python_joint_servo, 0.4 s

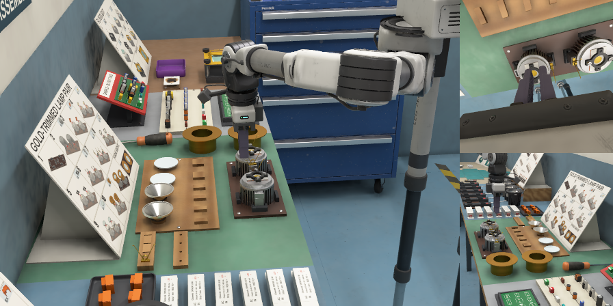R joints -62 105 89 130 77 81 116, 599 -27 132, -1 -1 -100, -6 -100 1, 12. Torso joints 590. Base. Camera 766 1242 741, -10 -90 -43, -99 12 -2
arm.servo_j([-1.084, 1.831, 1.555, 2.276, 1.346, 1.414, 2.022])
arm.gripper.move(0.012)
torso.move(0.590)
base.move(0.000, 0.000, 0.000)

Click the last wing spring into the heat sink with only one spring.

arm.servo_j([-1.127, 1.786, 1.614, 2.049, 1.385, 1.439, 2.294])
